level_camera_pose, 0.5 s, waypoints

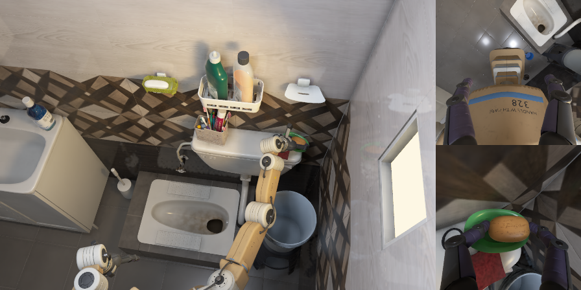R 267 1436 767, 57 69 44, 76 -24 -61, 66, tips 0 -40 146, 0 42 146. L -406 1259 198, 0 100 0, 81 0 58, 126, tips 0 75 146, 0 -74 147. Camera 2379, -5 88 47, 100 6 0
R567859442557569544576476439066t500500500i500500500 L398815299500600500581500558126t500500500i500500500

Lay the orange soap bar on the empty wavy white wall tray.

R562839432536569563590491458051t500514498i500479497
